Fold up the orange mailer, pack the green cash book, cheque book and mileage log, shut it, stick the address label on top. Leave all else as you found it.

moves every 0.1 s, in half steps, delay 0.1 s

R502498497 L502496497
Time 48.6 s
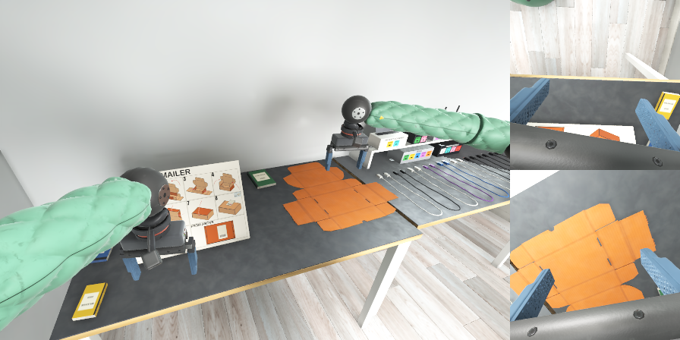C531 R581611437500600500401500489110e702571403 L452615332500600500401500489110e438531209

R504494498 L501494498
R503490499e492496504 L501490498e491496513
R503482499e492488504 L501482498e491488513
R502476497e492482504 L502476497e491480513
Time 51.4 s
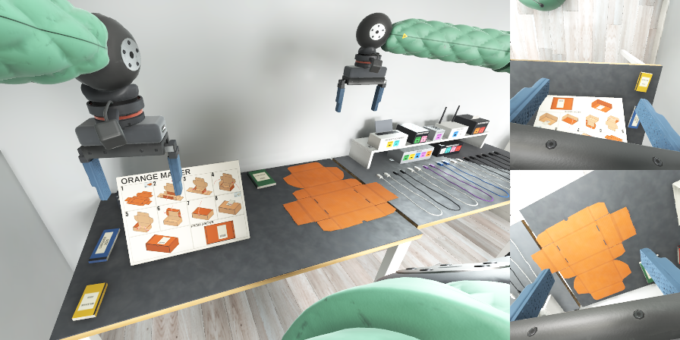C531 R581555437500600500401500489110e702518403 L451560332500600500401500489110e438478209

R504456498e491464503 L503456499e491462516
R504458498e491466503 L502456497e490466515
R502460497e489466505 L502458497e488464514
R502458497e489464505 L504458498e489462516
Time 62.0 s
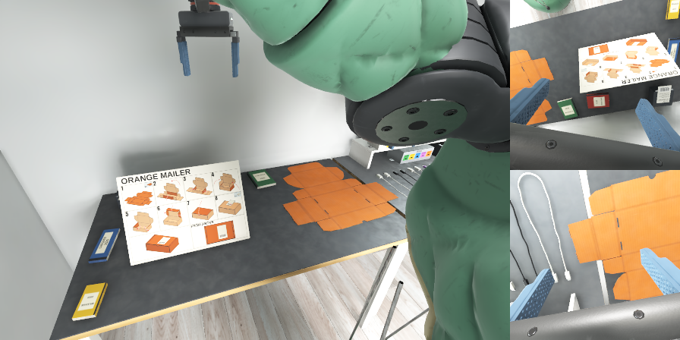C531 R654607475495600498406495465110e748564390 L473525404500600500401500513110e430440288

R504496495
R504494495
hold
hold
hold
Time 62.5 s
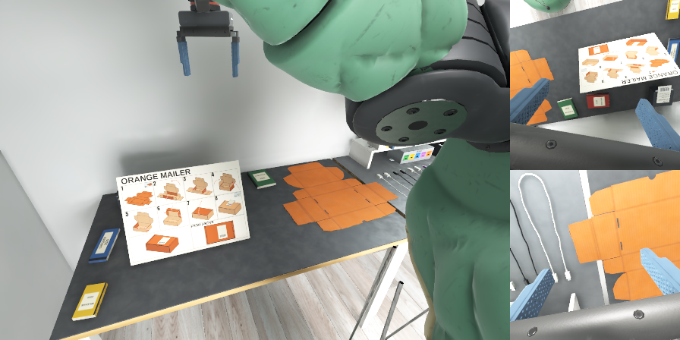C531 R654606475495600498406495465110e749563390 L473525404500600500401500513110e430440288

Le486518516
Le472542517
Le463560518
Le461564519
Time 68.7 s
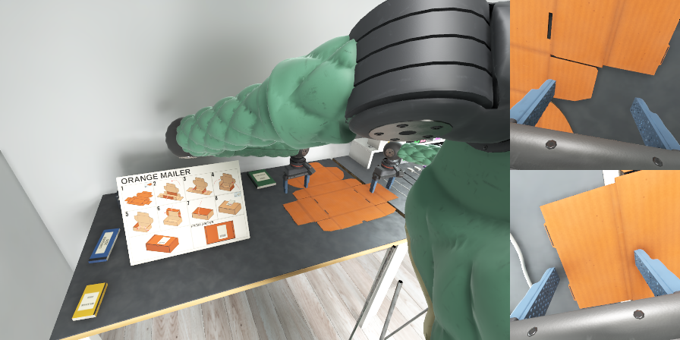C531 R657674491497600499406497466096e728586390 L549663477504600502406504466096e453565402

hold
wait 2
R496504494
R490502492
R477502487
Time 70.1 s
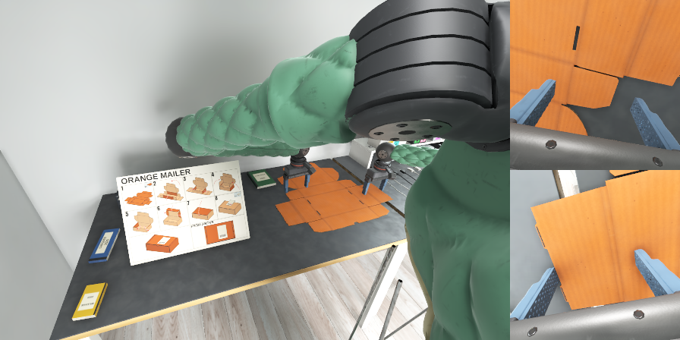C531 R646673487497600499406497466096e725589391 L549662477504600502406504466096e453565402

R457458507e467488530
R433470524
R427488547 L499500497
R421496558 L500516500
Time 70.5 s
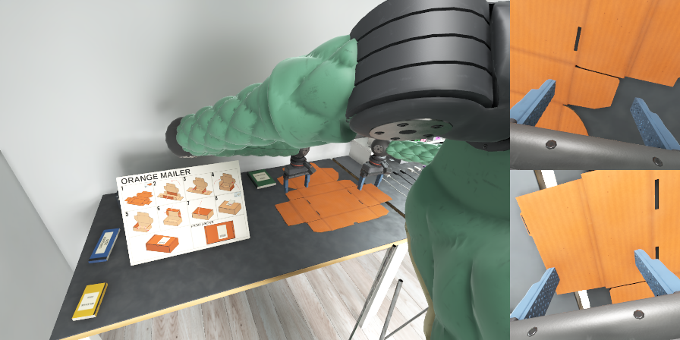C531 R638667490496600499406496466096e721587395 L549662477504600502406504466096e453565401

R424498555 L500532500
R442512542 L503540497
R464524527 L503536497500500500500
R483526511 L503528497
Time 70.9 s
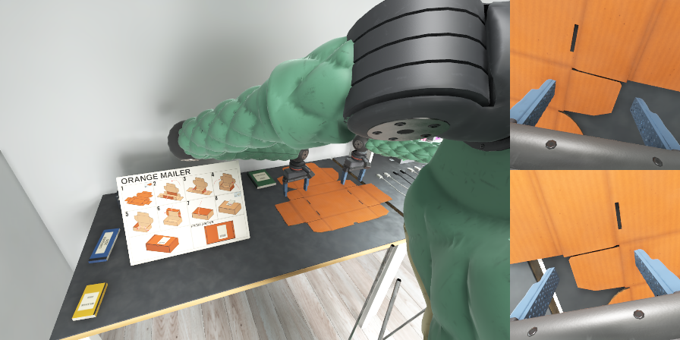C531 R622669502496600498406495466096e702587404 L549668477504600502406504465096e455568401

R495520502 L501520496
R503514499 L501514498
R501508498 L501510498
R501508498
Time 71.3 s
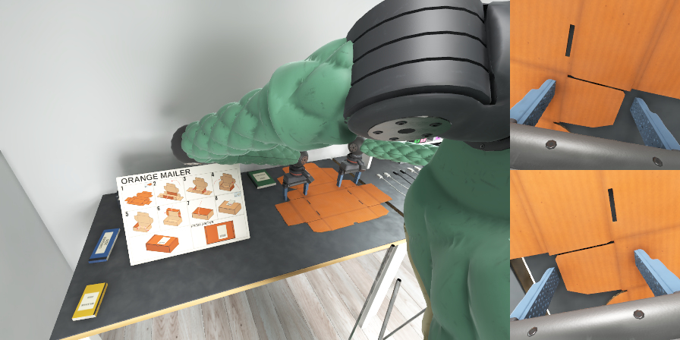C531 R620673503496600499406496466096e697588405 L549673477504600502406504465096e456570401

hold
R501508498
hold
L502506501
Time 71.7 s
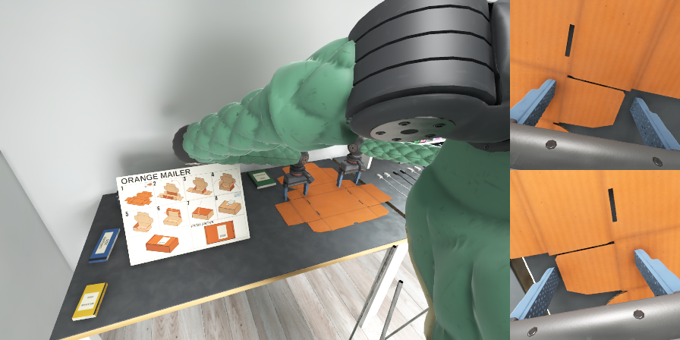C531 R620674503497600499406497466096e696588405 L549673477503600501406503465096e457571402

R502504501499502504500 L505502508501502496500
R502500501499504504500 L509498516501504496500
R496500499e487498506 L516498519e521502518
R489498494 L521498512
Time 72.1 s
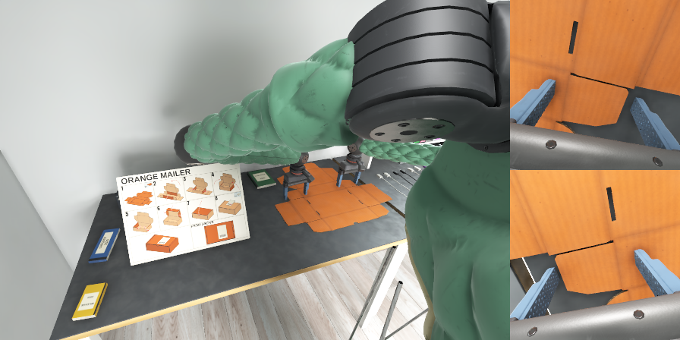C531 R620674504497600499406497467096e695588406 L549673478503600501406503466096e458571403

R489492494 L517490506
R493484495 L508482501
R496470494501500503500 L507470498
R493462491 L510462497
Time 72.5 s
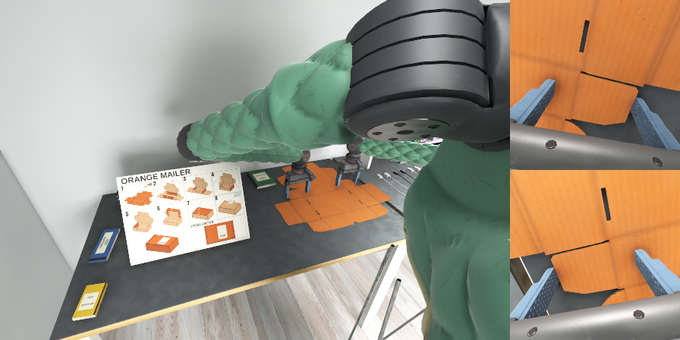C531 R618672504497600499405496468096e696587406 L552672481504600501406504467097e459570404

R489460489 L513460499
R488468491 L515466501
R503496499 L501496498
R518526504 L486526493
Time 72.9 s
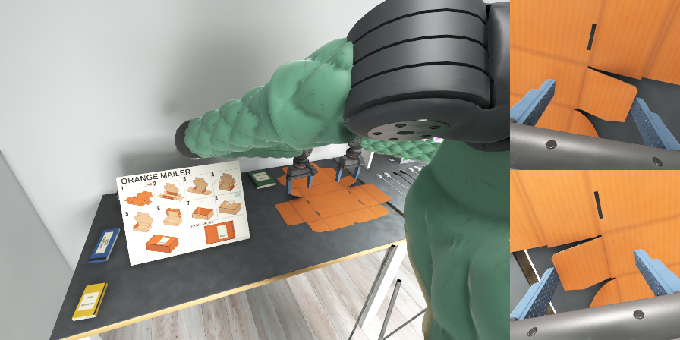C531 R617666503496600500405496468096e699586406 L553665481504600502406504467096e458568405

R518538504 L484538492
R508534501 L493532495
R497518497 L507516498
R492500493 L513502500
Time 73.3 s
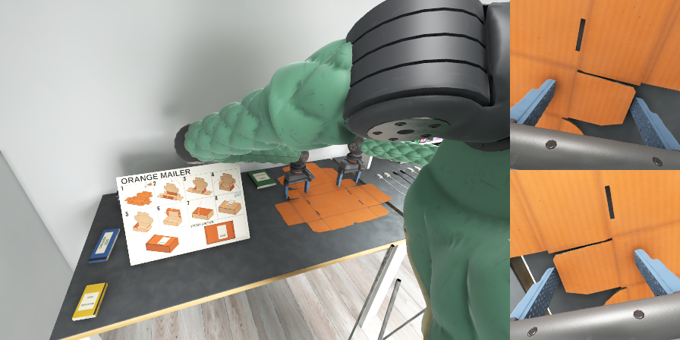C531 R619673504496600499405496468096e697588405 L551673480504600501406505467096e458570403

R492486493 L512486502
R495474496499500502500 L506474500501502498500e507492511
R489460496497500507500 L512460502503502493500
R484450492495500513500e496488509 L518450503505500487500
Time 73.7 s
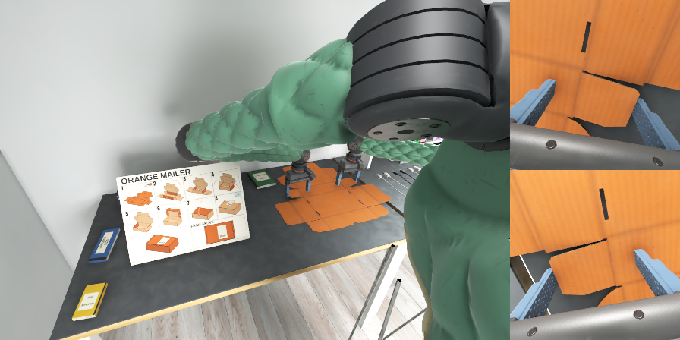C531 R618670503495600499405495468096e697588405 L552670480505600502405505468097e458570404

R476448489494500521500 L526446505507500481500
R470448489493500525500 L533448508509500476500
R467460486491500524500 L536456511509500476500
R465468485492500521482 L537468510508500479482
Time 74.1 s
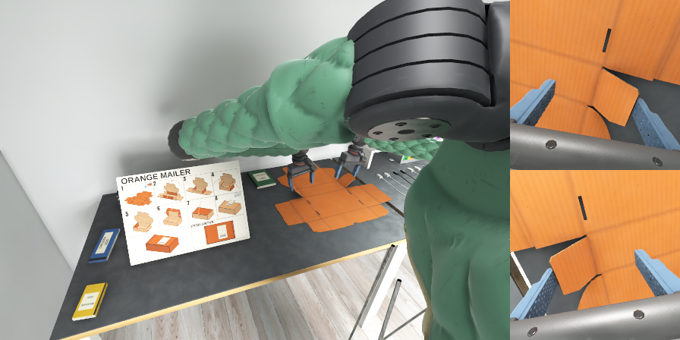C531 R613660501481598494407480469096e700587405 L557660482519598507407520468096e454567402

R469476486494500517500 L535476509506500483500
R476482491496500516462 L530484507506500485465
R478494490496500516500 L525492507506500485500
R479502488495500513482 L524500505505500487482
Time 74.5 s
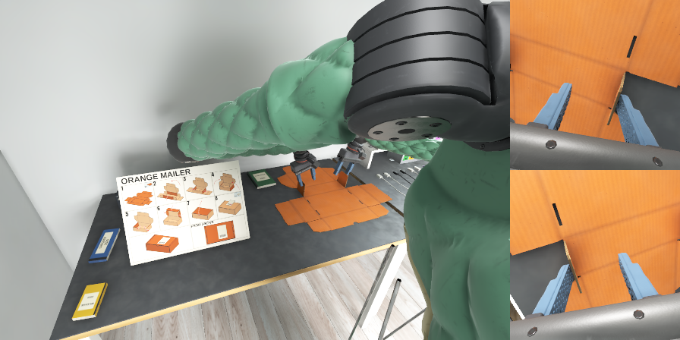C531 R606657499469595490410468470058e699589404 L564656484531595511410532470058e454568400

R479512488497500507500 L524512505
R478518490 L524520505
R476526489 L526526505e535520521
R474528490 L527528508
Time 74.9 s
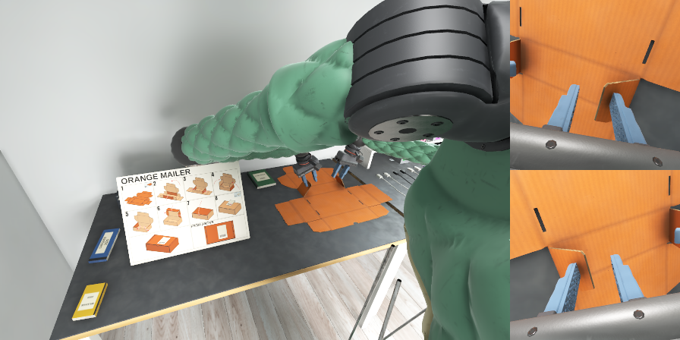C531 R602660497465593489412463470040e697592402 L569660486535593512412537470040e456571401

R478530492 L525528507
R484528492 L518528504
R490526492e468502505 L513524500
R494520493e471498508 L511522500
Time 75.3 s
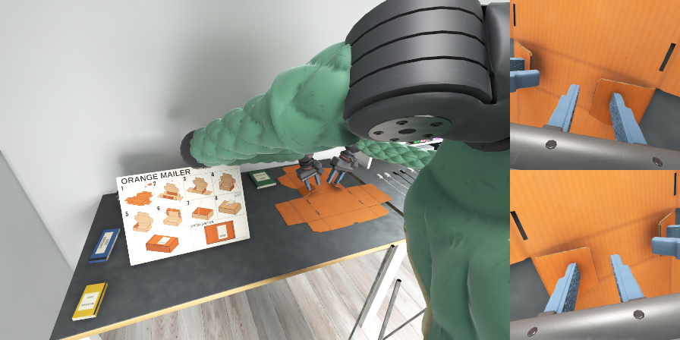C531 R597667496465593488412463470040e692595402 L573667488535593512412537470040e461575403

R499512497 L506514500
R501502498500500500504 L503502499500500500504
R504478500502500494500 L499478497498500506500
R513454500505500487507 L491452495495500513510
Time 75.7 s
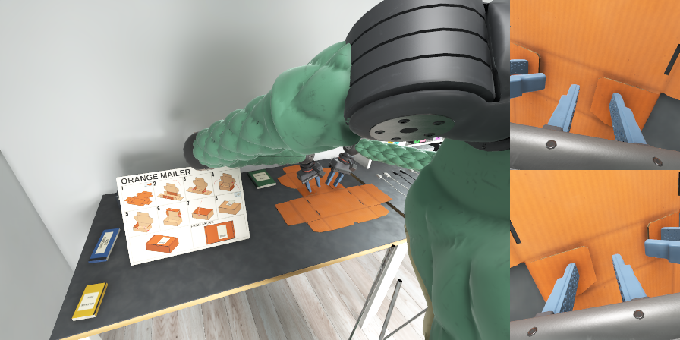C531 R596669496466593489412464470044e691594402 L574669488534593512412536470043e463576404

R525434507508500479500 L480432490494500521500
R537432505507500475540 L468430482493500525540
R551428494509500476540 L463428463491500524540e487458517
R567430476508500478525 L462432441492500522525e478458507
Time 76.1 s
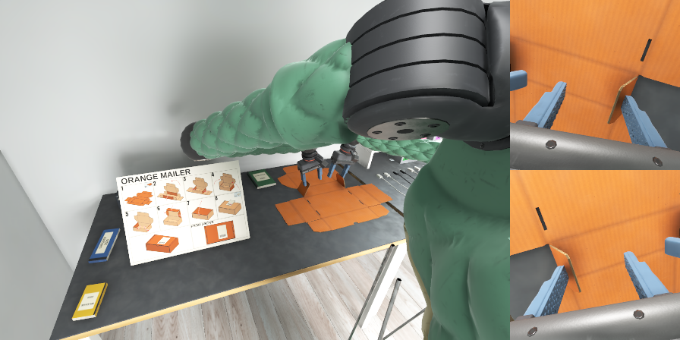C531 R602656497481598494407480469082e695589405 L568656485520598507407521469081e461570406

R573460448504500482500 L476462416493500519500e479478494
R573492425503500486500 L490492396494500515500e484498486
R567520412501500492500 L500518387496500511500e487514478
R563530410501500496500 L505528389e489518477
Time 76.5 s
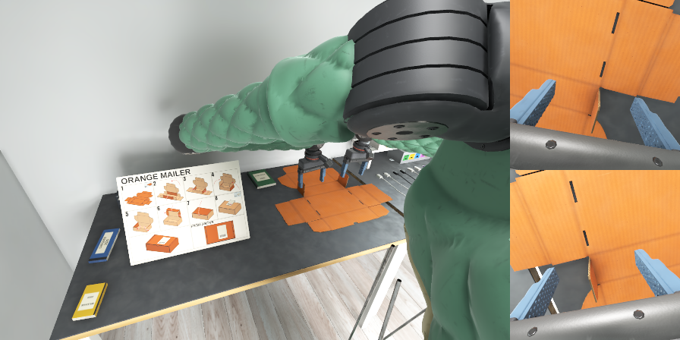C531 R617650485493600498405493468096e712585402 L564650467507600503406508468096e455564404

R559534411501500498500 L508534394
R557536410499500497500e560514448 L509534395497500501500
R560536409 L509536390
R557536417501500498500 L510536399499500502500
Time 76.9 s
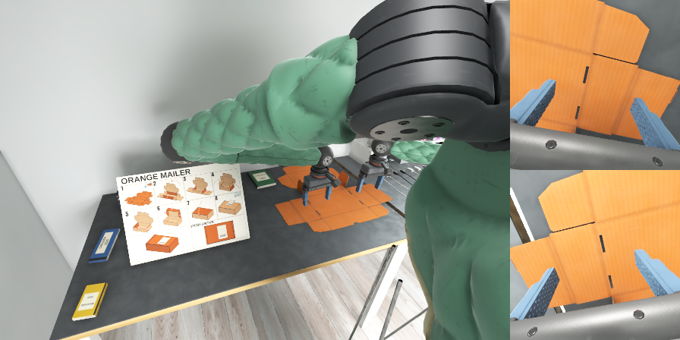C531 R630658466495600499405495468096e728588389 L565658444505600502406506468096e451567397

R543546435 L507546424
R529554457 L504552450499500502500e511526493
R511536481 L502536477
R504512495
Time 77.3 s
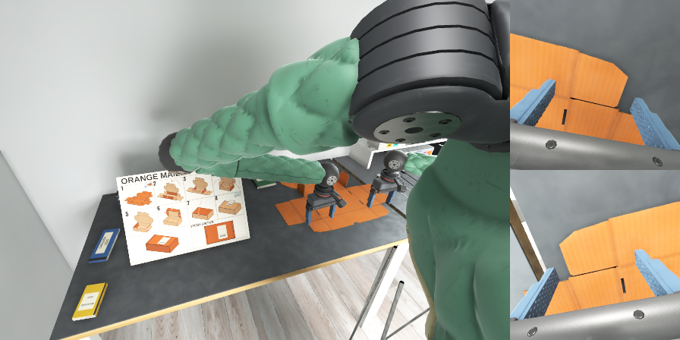C531 R638668454496600499405496468096e738592378 L566668430504600502406505468096e450573392

hold
hold
hold
hold
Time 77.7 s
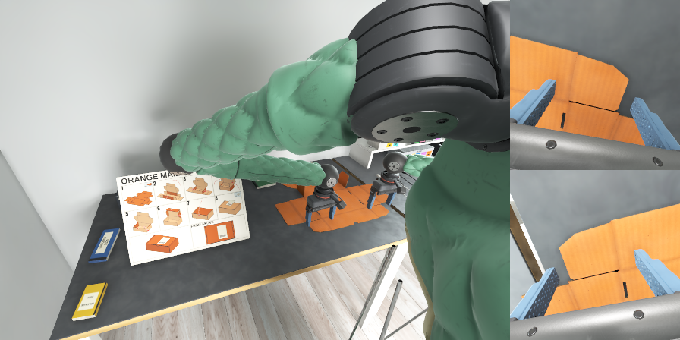C531 R637669454496600499405496468096e738592377 L566669430504600502406505468096e450573392

hold
L501498496
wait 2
L501496498
hold
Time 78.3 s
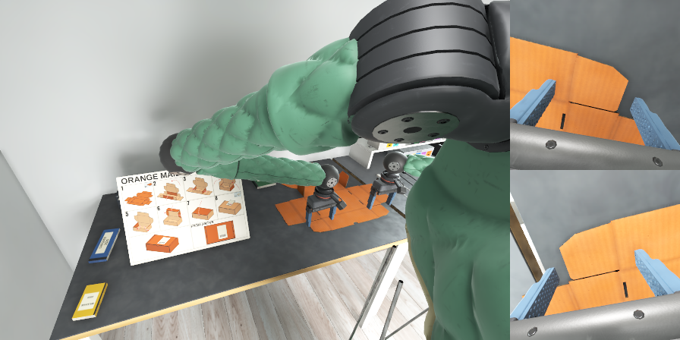C531 R638669454496600499405496468096e738592377 L566668429504600502406505468096e450573392

L503504499
L504516500
R501508498 L504522500
R500528496 L504520500
R494532493 L506514500
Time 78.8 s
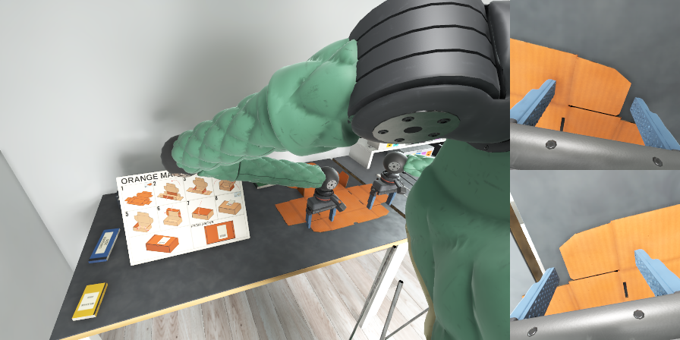C531 R638669454496600499405496468096e737593377 L567672430504600502405505468096e451575392

R488516491 L512506502
R488496493 L514496503
R493490495 L512488502
R497478497 L508478501
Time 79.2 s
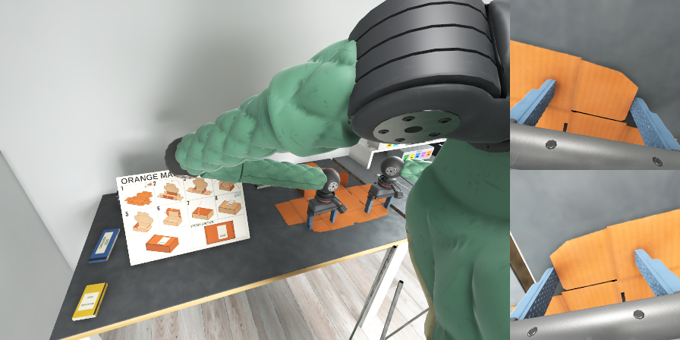C531 R636673453496600499405496468096e735595377 L568673430504600501405504468096e453577393

R493468495 L509468499
R489462494e496488516 L513462500
R486462493 L516462502
R495482496 L508480501
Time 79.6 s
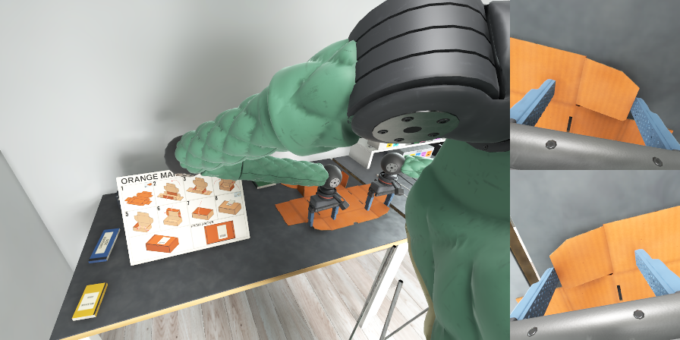C531 R635668453497600499405497469097e736593378 L569668431503600501405504468097e453575394

R510514502 L493512495
R518534504 L485534494e498504495
R515536501 L487536495
R505526498 L496524499
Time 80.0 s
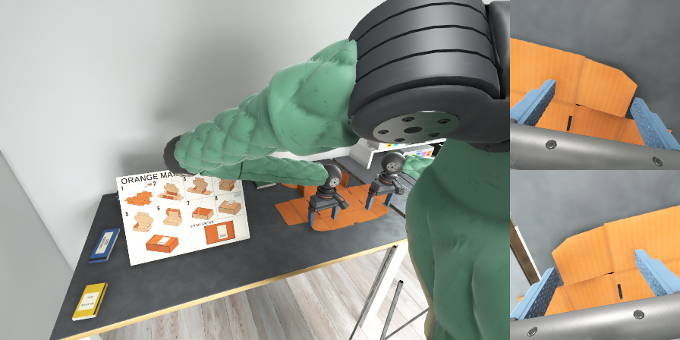C531 R636670453496600499405496468096e736593378 L568670430504600501405504468096e452575393

R493508495 L509508499
R491492495 L513494500
R493482495 L511482500
R493468495499500504500 L510466502501502496500
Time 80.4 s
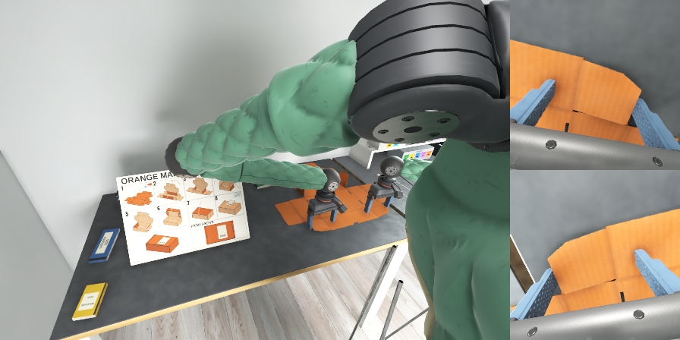C531 R635673453496600499405496468097e736594377 L569673430504600501405504468096e453576393

R486456493496500509500 L516454504504502491500
R480450490494500517500 L524448505506500483500
R473450488493500523500 L530448507508500478500
R467454486492500527500 L535454509509500476500
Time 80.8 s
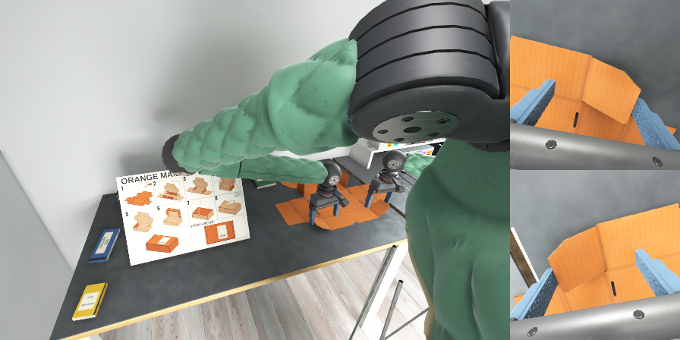C531 R633665452490599497406490469097e737593377 L571665431510599503406510468096e451574393

R465462485493500523500e498502499 L539462510508500478500e496494500
R468472488493500519481 L537472510508500479482
R472482490494500517500 L529480509504500482500
R476490491494500515461 L523490507503500486462
